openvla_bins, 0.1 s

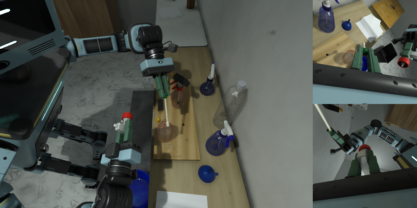R -96 67 517, 4 -81 58, -84 29 46, 17. L 28 -37 576, 24 97 2, -83 22 -51, 13. Base. Camera 720, -5 -58 -81

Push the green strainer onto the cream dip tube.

128 128 128 128 128 128 1 115 120 132 106 136 131 0 128 128 128
